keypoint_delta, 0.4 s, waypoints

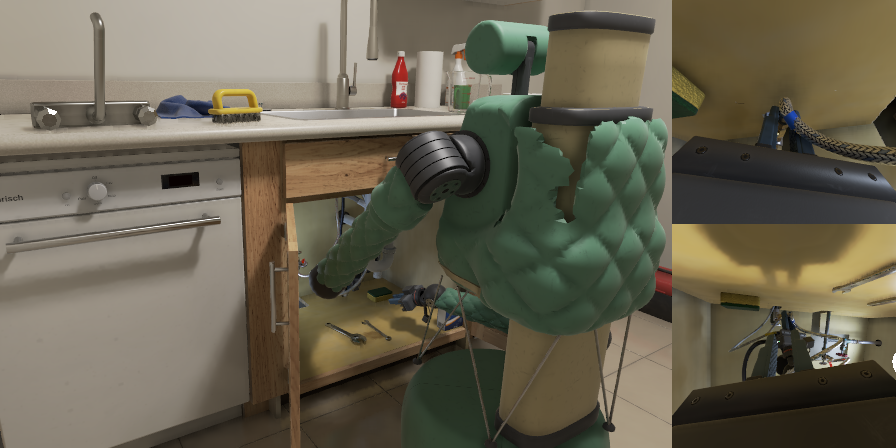R 236 813 1760, -62 38 68, -63 27 -73, 20. L 43 872 1951, -15 88 44, -99 -12 -10, 15. Base. Camera 906, 0 28 96, 100 -1 0

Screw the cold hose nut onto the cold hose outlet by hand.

R500500500 L475500498533511501563493504 B500500500
